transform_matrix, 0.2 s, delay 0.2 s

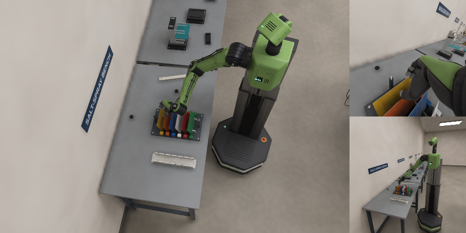R 308 -552 158, 23 -34 -91, -74 -67 7, 46, tips 15 17 124, 21 78 125, 4 78 125, -12 78 122. Base. Camera 1072 -8 1881, -39 -23 -89, -38 92 -8
matrix: 0.636 -0.737 0.228 0.308 -0.658 -0.673 -0.339 -0.552 0.403 0.066 -0.913 0.158; gripper: 0.046; thumb: 0.015 0.017 0.124; index: 0.021 0.078 0.125; middle: 0.004 0.078 0.125; ring: -0.012 0.078 0.122
base: 0.000 0.000 0.000

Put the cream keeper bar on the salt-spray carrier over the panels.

matrix: 0.639 -0.737 0.221 0.313 -0.658 -0.672 -0.340 -0.552 0.399 0.072 -0.914 0.156; thumb: 0.015 0.016 0.124
base: -0.014 0.000 -0.012
